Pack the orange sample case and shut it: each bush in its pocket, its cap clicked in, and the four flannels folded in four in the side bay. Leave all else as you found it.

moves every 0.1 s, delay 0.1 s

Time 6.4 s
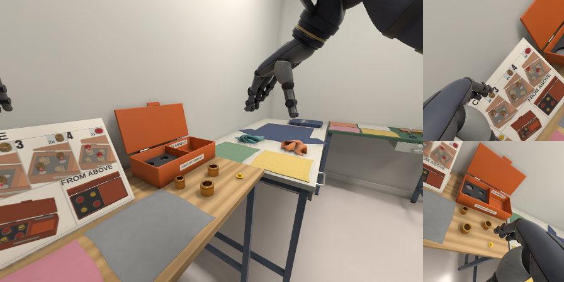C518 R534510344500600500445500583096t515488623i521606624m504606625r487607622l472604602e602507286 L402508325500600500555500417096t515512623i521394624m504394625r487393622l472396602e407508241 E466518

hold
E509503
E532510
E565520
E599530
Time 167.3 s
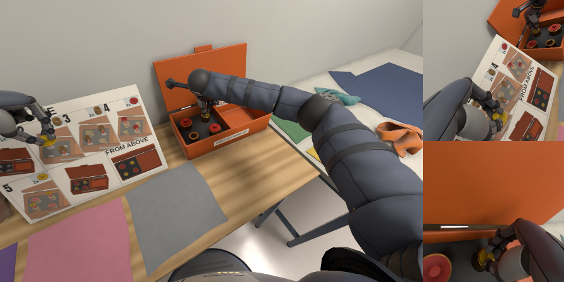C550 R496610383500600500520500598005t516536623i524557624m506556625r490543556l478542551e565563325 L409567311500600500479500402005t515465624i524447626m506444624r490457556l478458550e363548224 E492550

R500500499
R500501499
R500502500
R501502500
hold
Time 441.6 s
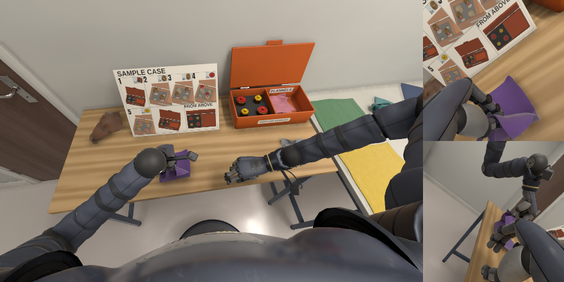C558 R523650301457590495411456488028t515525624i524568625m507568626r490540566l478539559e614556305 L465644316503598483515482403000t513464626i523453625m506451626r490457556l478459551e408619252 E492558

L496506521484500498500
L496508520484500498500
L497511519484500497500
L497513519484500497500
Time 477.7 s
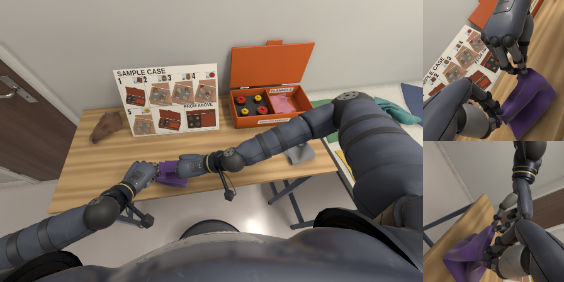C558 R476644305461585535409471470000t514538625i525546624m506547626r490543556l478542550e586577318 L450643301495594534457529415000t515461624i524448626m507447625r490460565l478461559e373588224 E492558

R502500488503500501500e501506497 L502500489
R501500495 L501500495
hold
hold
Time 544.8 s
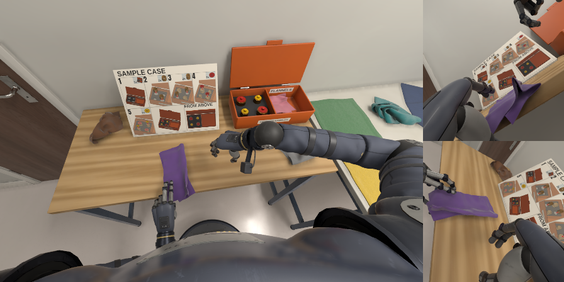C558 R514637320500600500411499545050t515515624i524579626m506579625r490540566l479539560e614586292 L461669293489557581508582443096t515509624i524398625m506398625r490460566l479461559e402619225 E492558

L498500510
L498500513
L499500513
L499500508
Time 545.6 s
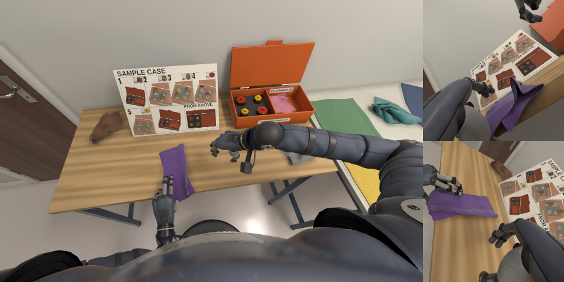C558 R514637320500600500411499545050t515515624i524579626m506579625r490540566l479539560e614586292 L461669298489557581508582443096t515509624i524398625m506398625r490460566l479461559e402619228 E492558

L501498493
L501497491t500494500i500504499m500506500
L501497492t500496500i500504500m500506501
L501496493t500496500i500505500m500505500
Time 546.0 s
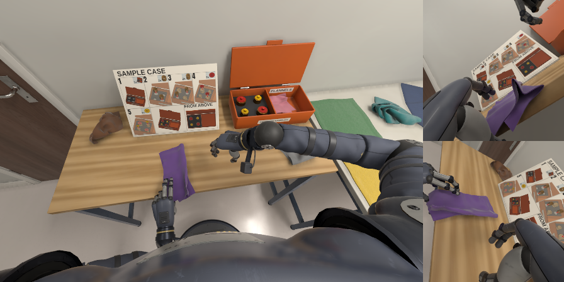C558 R514637320500600500411499545050t515515624i524579626m506579625r490540566l479539560e614586292 L461668295489557581508582443083t515502625i523403625m506404625r490460566l479461559e402618226 E492558

L501495493t500495500i500506500m500505500
L501495494m500505500
L501495495t500496500i500505500m500505500
L501495496t500496500i500506500m500505500e498498502
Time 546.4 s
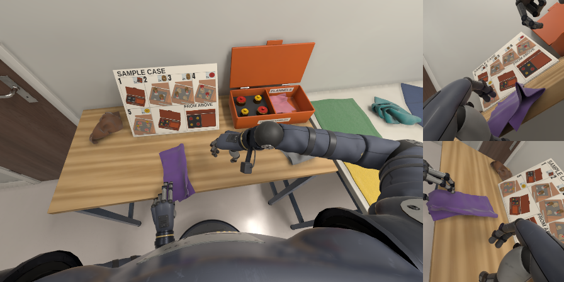C558 R514637320500600500411499545050t515515624i524579626m506579625r490540566l479539560e614586292 L461666293489557581508582443072t515496624i523409625m506410625r490460566l479461559e401618224 E492558

L501494496t500496500m500505500
L500494497t500496500i500505500m500505500
L500495497t500496500i500505500m500505500
L500494497t500496500i500505500m500505500
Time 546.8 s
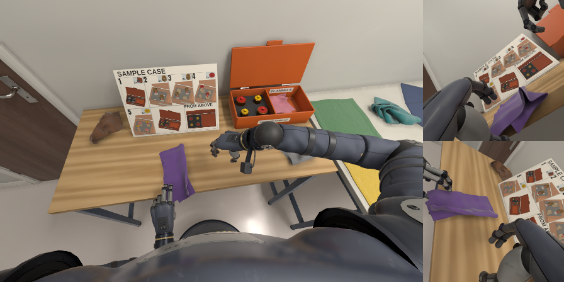C558 R514638320500600500411499545050t515515624i524579626m506579625r490540566l479539560e614586292 L462664291489557581508582443061t515492625i523416625m506417625r490460566l479461559e400617225 E492558

L500494498t500496500i500505500m500505500
L500494498t500496500i500505500m500505500
L501495498t500496500i500505500m500505500
Lt500496500i500505500m500505500
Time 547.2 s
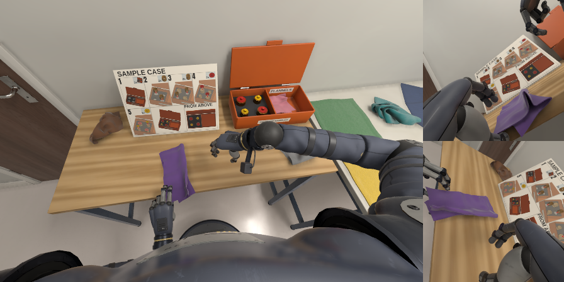C558 R514637320500600500411499545050t515515624i524579626m506579625r490540566l479539560e614586292 L462661290489557581508582443050t515487625i523422625m506423625r490460566l479461559e399616224 E492558

L500501498t500496500i500505500m500505500
L500502498t500496500i500505500m500505500
L500503498t500496500i500505500m500505500
L501503498t500495500i500505500m500505500
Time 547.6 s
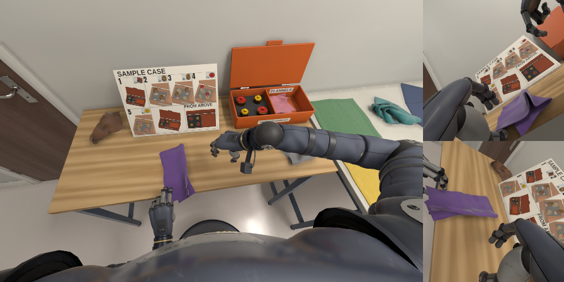C558 R514637320500600500411499545050t515515624i524579626m506579625r490540566l479539560e614586292 L462662289489557581508582443039t515483625i523428625m506429625r490460566l479461559e399617224 E492558

L501503498t500495500i500505500m500505500
L500502498t500495500i500505500m500505500
L500502498t500495500i500505500m500505500
L500503498t500495500i500505500m500505500
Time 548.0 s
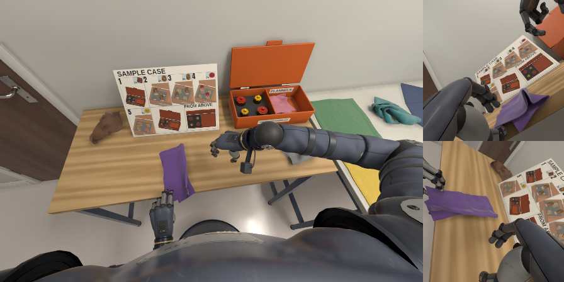C558 R514637320500600500411499545050t515515624i524579626m506579625r490540566l479539560e614586292 L462663289489557581508582443028t515477625i523434625m506435625r490460566l479461559e400617223 E492558

L500503499t500495500i500505500m500505500
L500503498t500495500i500505500m500505500
L501502498t500495500i500505500m500505500
L501502498t500495500i500505500m500505500
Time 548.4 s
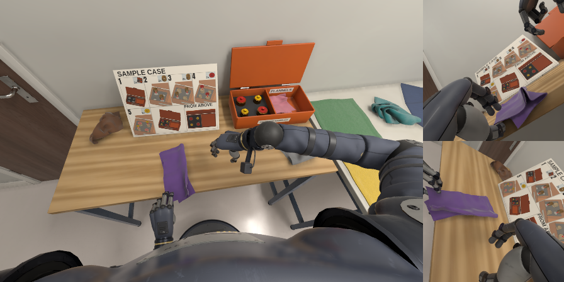C558 R514637320500600500411499545050t515515624i524579626m506579625r490540566l479539560e614586292 L462664288489557581508582443016t515472625i523440625m506441625r490460566l479461559e400617223 E492558

L500503498t500494500i500505500m500505500
L500503498t500494500i500505500m500505500
L500503498t499494500i500506500m500505500
L500502498t499494500i500506500m500506500
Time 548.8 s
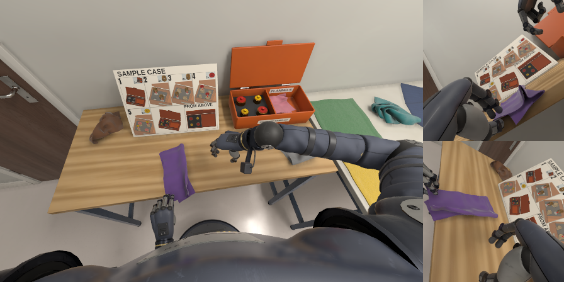C558 R514637320500600500411499545050t515515624i524579626m506579625r490540566l479539560e614586292 L462665287489557581508582443003t516465625i524446626m506447626r490460566l479461559e401618223 E492558

L500502498t500494500i500506499m500506500
Lt500493499i500505498
L500501499t500492499i500502499m500503498
Lt502478492i497509496m499511493r500500499l500500499
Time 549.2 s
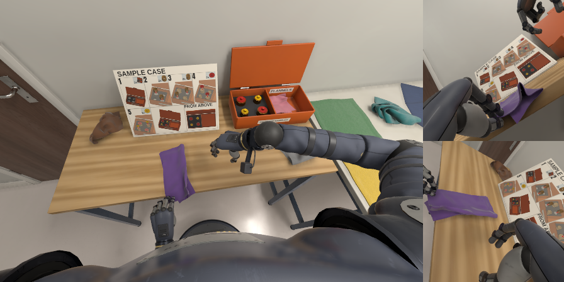C558 R514637320500600500411499545050t515515624i524579626m506579625r490540566l479539560e614586292 L462666286489557581508582443000t515464626i524451625m507450627r490460566l479461559e401618222 E492558

Lt504464482i494516492m497518488r500500497l500500497
Lt506455473i492522489m495524484
Lr500500497
Lr500500497l501499498
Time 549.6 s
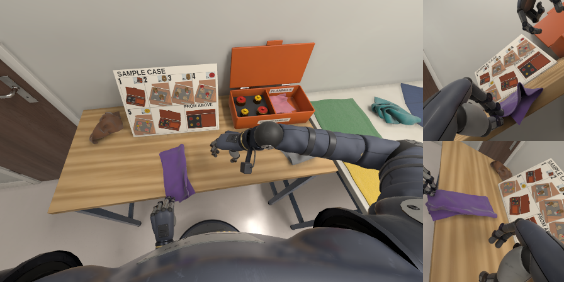C558 R514637320500600500411499545050t515515624i524579626m506579625r490540566l479539560e614586292 L462666286489557581508582443000t516461625i524452625m507449627r490460563l479461557e401618222 E492558

Lm496524484l501499498
Lt506456474m496524484r500500497l501499498
Lr500500497l500500498
Ll500500498
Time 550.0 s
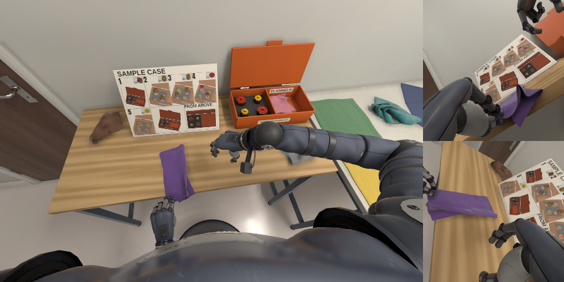C558 R514637320500600500411499545050t515515624i524579626m506579625r490540566l479539560e614586292 L462666286489557581508582443000t515460625i524453625m507449627r491460560l479460554e401618222 E492558

Lr499499497l500500498
Ll500499498
hold
Li492520489r500499499l500499499
Lr500498499
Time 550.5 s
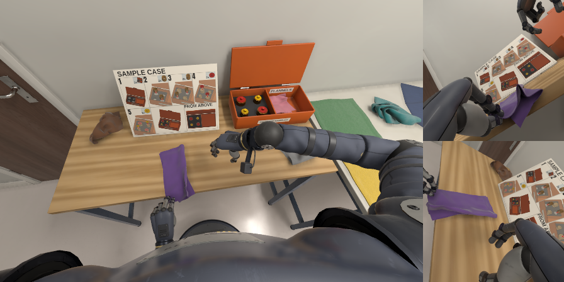C558 R514637320500600500411499545050t515515624i524579626m506579625r490540566l479539560e614586292 L462666286489557581508582443000t515460625i524453624m507449627r490458556l478459551e401618222 E492558

hold
hold
hold
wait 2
Li492518490
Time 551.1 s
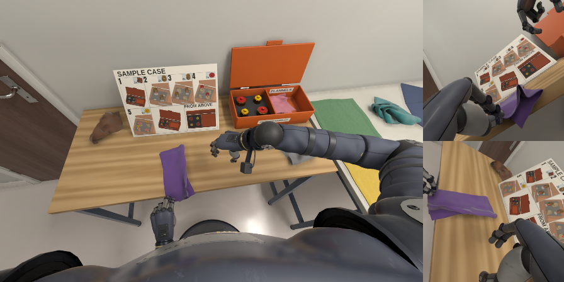C558 R514637320500600500411499545050t515515624i524579626m506579625r490540566l479539560e614586292 L462666286489557581508582443000t515459625i524454624m507449627r490458556l478459551e401618222 E492558

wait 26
L500494503497500500500
L499487507492500499500
L498480511488500499500
L498476513486500498500
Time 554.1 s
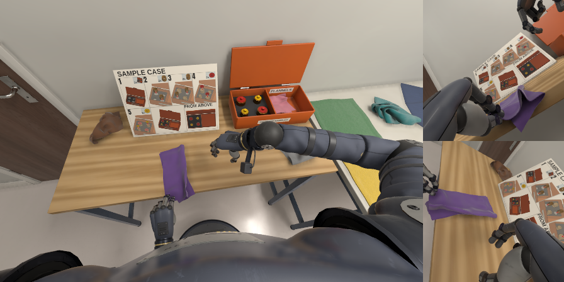C558 R514637320500600500411499545050t515515624i524579626m506579625r490540566l479539560e614586292 L462663288489563577509577437000t515459625i524454624m507449627r490458556l478459551e397615223 E492558

L498472515484501498500
L498471517484502498500e481487512
L497471519484504499500e481486517
L497472521484506500500
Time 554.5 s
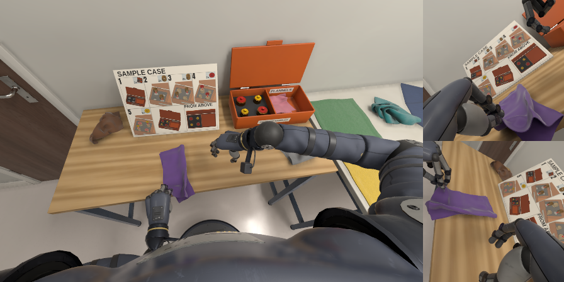C558 R514637320500600501411499545050t515515624i524579626m506579625r490540566l479539560e614586292 L461651294493580560509560421000t515459625i524454624m507449627r490458556l478459551e389609227 E492558

L497472523485508500500
L497473524486510500500
L497474524486511501500
L497474524486511501500
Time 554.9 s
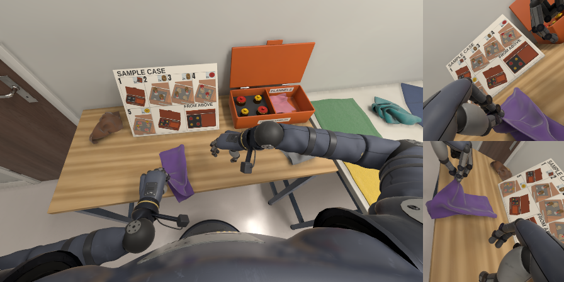C558 R514637320500600501411499545050t515515624i524579626m506579625r490540566l479539560e614586292 L460640303498591542498542409000t515459625i524454624m507449627r490458556l478459551e382601237 E492558

L497473523487511500500e485473532
L497473522487511500500
L497472521488511501500
L499470519490511501500
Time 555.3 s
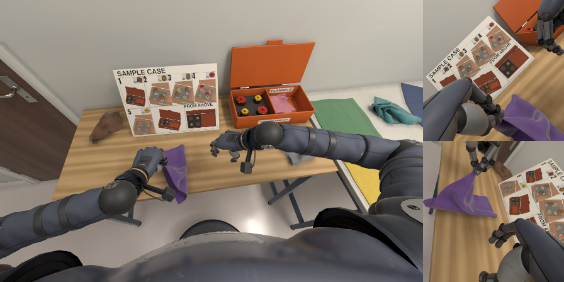C558 R514637320500600501411499545050t515515624i524579626m506579625r490540566l479539560e614586292 L459629312502597524482524404000t515458624i524454624m507449627r490458556l478459551e377590250 E492558

L499469517492510501500
L499469515493510501500
L499468514494510501500
L500467512495510501500
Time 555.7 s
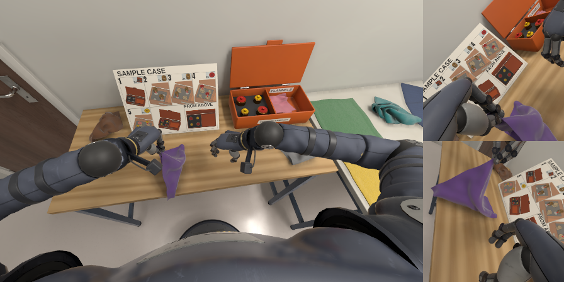C558 R514637320500600501411499545050t515515624i524579626m506579625r490540566l479539560e614586292 L458616319503599512467513406000t515458624i524454624m507449627r490458556l478459551e375581259 E492558

L500467511496510501500
L500467511496510502500
L500467511496509502500
L500467511497509501500
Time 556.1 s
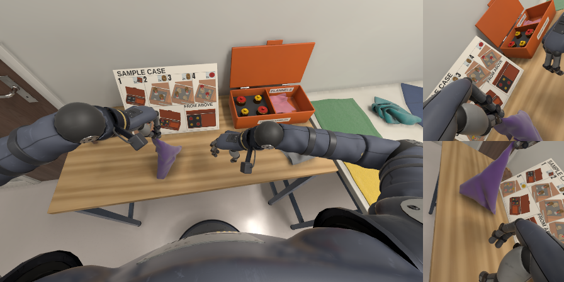C558 R514637320500600501411499545050t515515624i524579626m506579625r490540566l479539560e614586292 L458602324502600506454506411000t515458624i524454624m507449627r490458556l478459551e375573267 E492558

L500468510497509501500e502481515
L500470509497509501500
L500474508498508501500
L500481506498506501500
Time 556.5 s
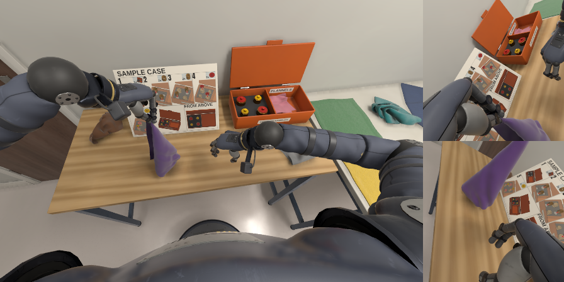C558 R514637320500600501411499545050t515515624i524579626m506579625r490540566l479539560e614586292 L458589328501600501443502418000t515458624i524454624m507449627r490458556l478459551e377566273 E492558

L500489504
hold
hold
hold
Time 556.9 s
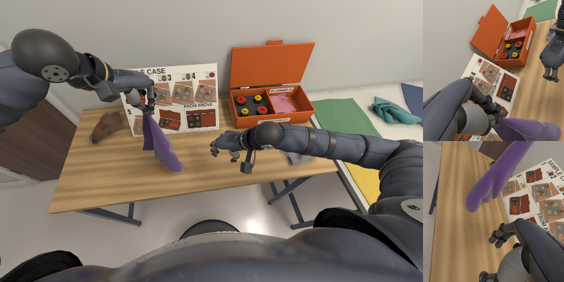C558 R514637320500600500411499545050t515515624i524579626m506579625r490540566l479539560e614586292 L458585329500600500440500420000t515458624i524454624m507449627r490458556l478459551e377565274 E492558

hold
hold
hold
hold
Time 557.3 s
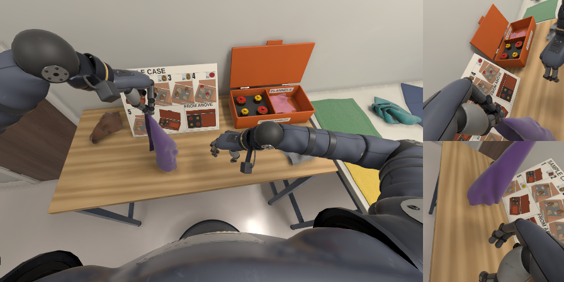C558 R514637320500600500411499545050t515515624i524579626m506579625r490540566l479539560e614586292 L458585329500600500440500420000t515458624i524454624m507449627r490458556l478459551e378565275 E492558

hold
hold
hold
hold
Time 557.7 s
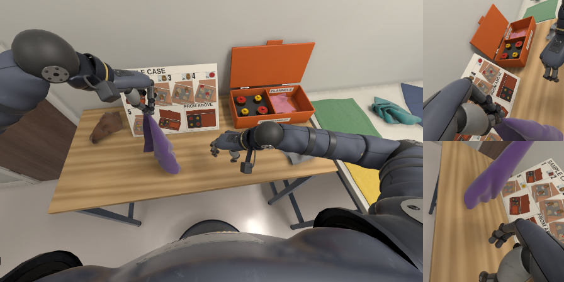C558 R514637320500600500411499545050t515515624i524579626m506579625r490540566l479539560e614586292 L458585329500600500440500420000t515458624i524454624m507449627r490458556l478459551e378565275 E492558

hold
hold
hold
hold
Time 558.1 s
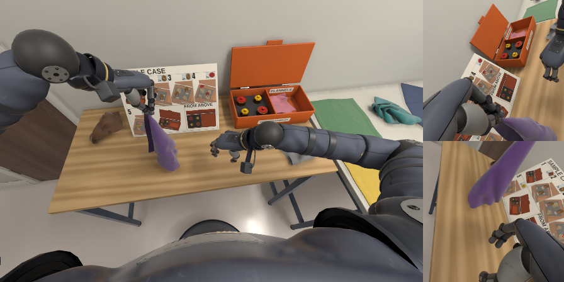C558 R514637320500600500411499545050t515515624i524579626m506579625r490540566l479539560e614586292 L458585329500600500440500420000t515458624i524454624m507449627r490458556l478459551e377565274 E492558

hold
hold
hold
hold
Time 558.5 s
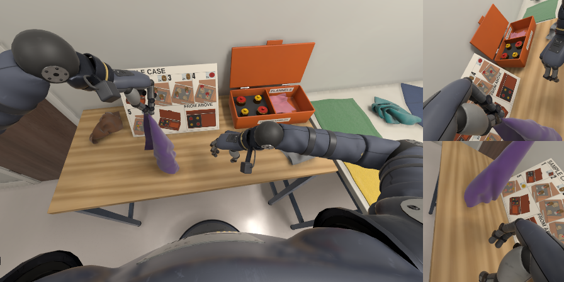C558 R514637320500600500411499545050t515515624i524579626m506579625r490540566l479539560e614586292 L458585329500600500440500420000t515458624i524454624m507449627r490458556l478459551e377565274 E492558

hold
hold
hold
hold
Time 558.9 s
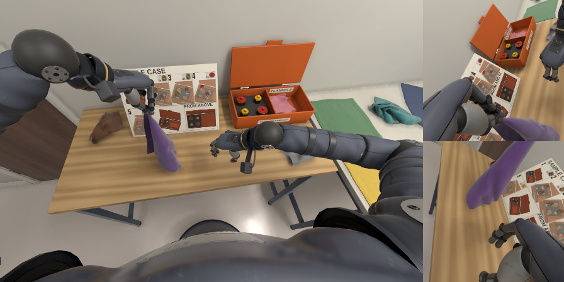C558 R514637320500600500411499545050t515515624i524579626m506579625r490540566l479539560e614586292 L458585329500600500440500420000t515458624i524454624m507449627r490458556l478459551e377565275 E492558

hold
hold
hold
hold
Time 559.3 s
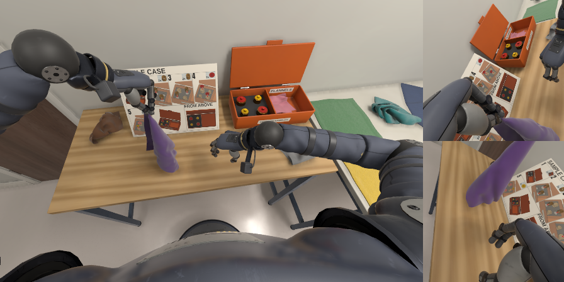C558 R514637320500600500411499545050t515515624i524579626m506579625r490540566l479539560e614586292 L458585329500600500440500420000t515458624i524454624m507449627r490458556l478459551e378565275 E492558

hold
hold
hold
hold
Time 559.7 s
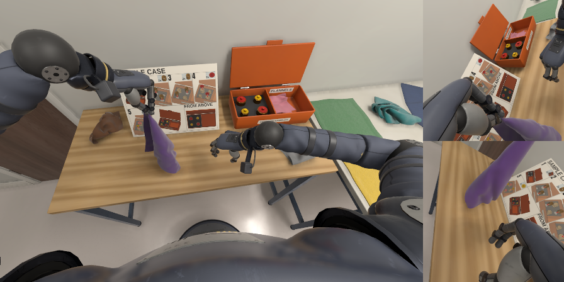C558 R514637320500600500411499545050t515515624i524579626m506579625r490540566l479539560e614586292 L458585329500600500440500420000t515458624i524454624m507449627r490458556l478459551e378565275 E492558

hold
hold
hold
hold
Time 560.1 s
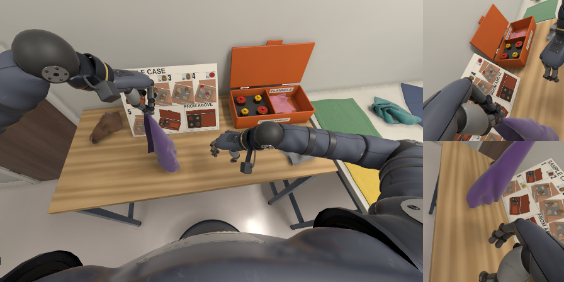C558 R514637320500600500411499545050t515515624i524579626m506579625r490540566l479539560e614586292 L458585329500600500440500420000t515458624i524454624m507449627r490458556l478459551e378565275 E492558

hold
hold
hold
hold
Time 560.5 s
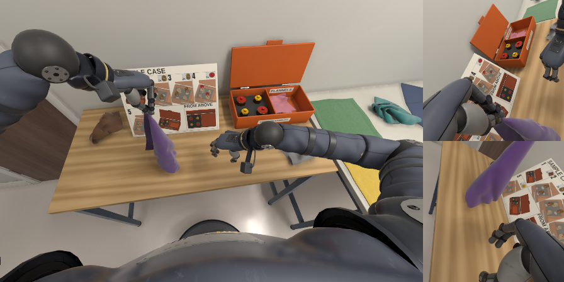C558 R514637320500600500411499545050t515515624i524579626m506579625r490540566l479539560e614586292 L458585329500600500440500420000t515458624i524454624m507449627r490458556l478459551e377565275 E492558

hold
hold
hold
hold
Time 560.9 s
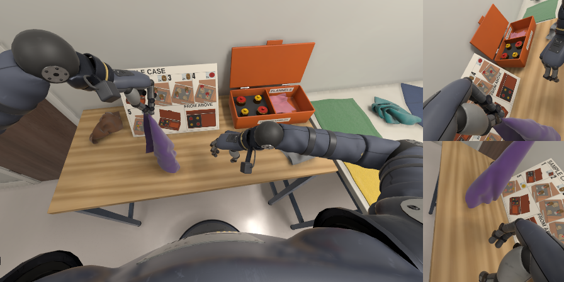C558 R514637320500600500411499545050t515515624i524579626m506579625r490540566l479539560e614586292 L458585329500600500440500420000t515458624i524454624m507449627r490458556l478459551e377565275 E492558

hold
hold
hold
hold
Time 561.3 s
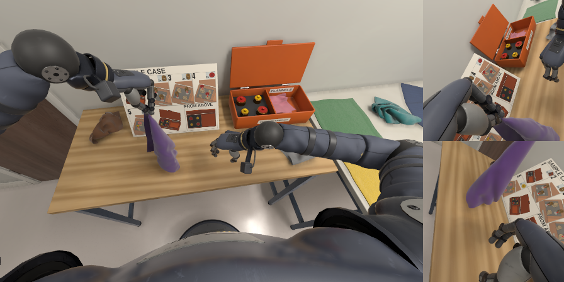C558 R514637320500600500411499545050t515515624i524579626m506579625r490540566l479539560e614586292 L458585329500600500440500420000t515458624i524454624m507449627r490458556l478459551e377565275 E492558

hold
hold
hold
hold
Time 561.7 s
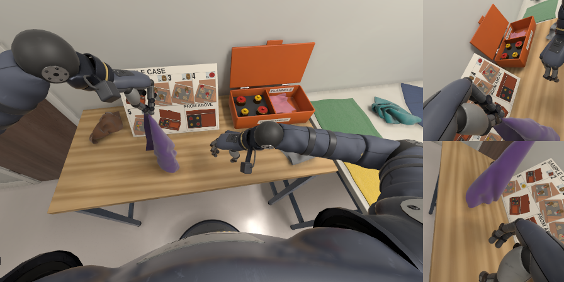C558 R514637320500600500411499545050t515515624i524579626m506579625r490540566l479539560e614586292 L458585329500600500440500420000t515458624i524454624m507449627r490458556l478459551e377565275 E492558

hold
hold
hold
hold
L502498501501496500500
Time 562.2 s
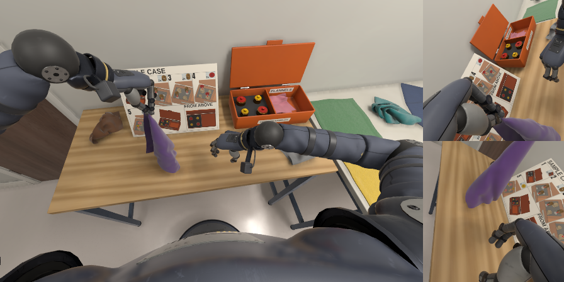C558 R514637320500600500411499545050t515515624i524579626m506579625r490540566l479539560e614586292 L458585329500600500440500420000t515458624i524454624m507449627r490458556l478459551e377565275 E492558

L504495503502492500500
L505493505503489500500
L506493505503487499500
L506493505503486499500
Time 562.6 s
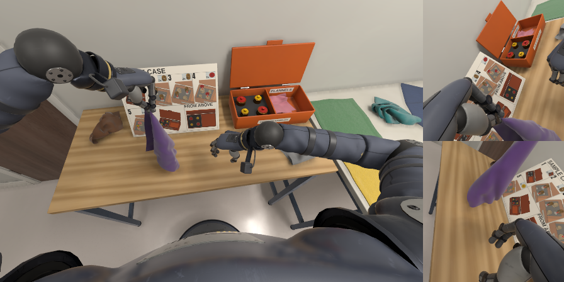C558 R514637320500600500411499545050t515515624i524579626m506579625r490540566l479539560e614586292 L460583331500600503450503413000t515458624i524454624m507449627r490458556l478459551e380565278 E492558

L506492505503487500500
L506492506503487500500
L506493506503487500500
L506493505503486500500
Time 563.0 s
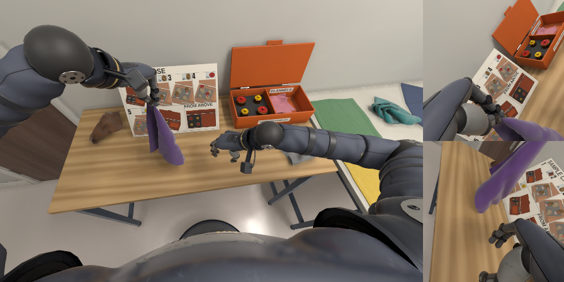C558 R514637320500600500411499545050t515515624i524579626m506579625r490540566l479539560e614586292 L462580334500600507468507405000t515458624i524454624m507449627r490458556l478459551e384563284 E492558

L506493505503486500500
L506493505502487500500
L507492505502487500500
L507493505503487500500e516491516
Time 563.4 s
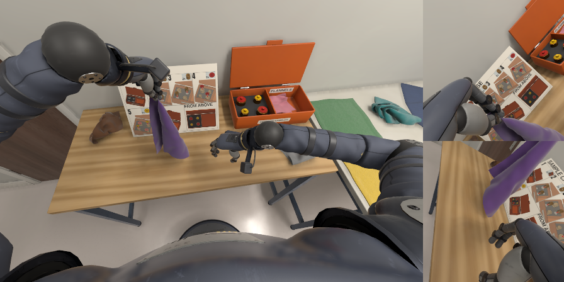C558 R514637320500600500411499545050t515515624i524579626m506579625r490540566l479539560e614586292 L465577336498599511487510401000t515458624i524454624m507449627r490458556l478459551e390561291 E492558

L506493505503486500500e512486514
L506493505503486500500e511481513
L506492505503487500500e511478512
L507492505503487500500e513475512
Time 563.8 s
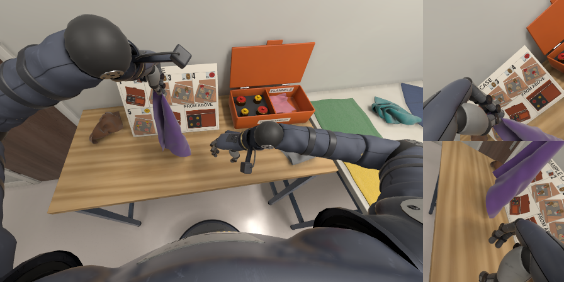C558 R514637320500600501411499545050t515515624i524579626m506579625r490540566l479539560e614586292 L467574338496599515507515401000t515457624i524454624m507449627r490458556l478459551e396554296 E492558

L507493505503487500500e514477512
L506493506503487500500e515476510
L506493506503487499500e516477509
L506493505502488499500e516478508
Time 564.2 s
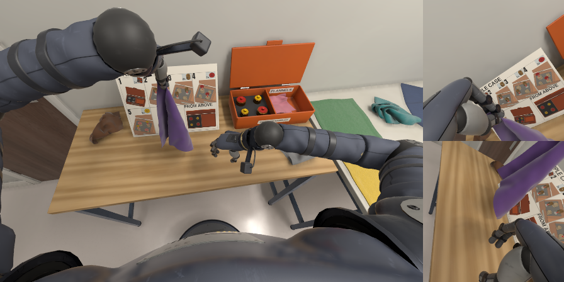C558 R514637320500600500411499545050t515515624i524579626m506579625r490540566l479539560e614586292 L470570341494598518526519405000t515457624i524454624m507449627r490458556l478459551e402544301 E492558

L505494503502490500500e514479506
L502496502501493500500e508486503
hold
L500500500500500500500
